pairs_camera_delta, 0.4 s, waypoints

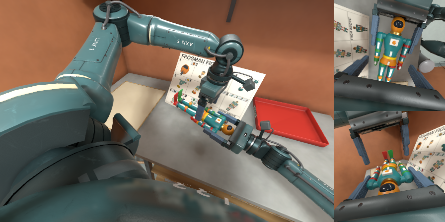R 180 42 490, -75 -50 43, 66 -53 54, 102. L 148 -10 476, -3 69 72, -65 53 -54, 110. Base. Head 47 44. Camera 526, 0 -72 -69

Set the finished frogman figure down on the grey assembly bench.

R: position x=+0 y=+0 z=-1 rotation rx=+0.2 ry=-0.2 rz=+0.2 grip=-10 | L: position x=-1 y=+29 z=+30 | base forward=+0 left=+0 turn_left=+0.0
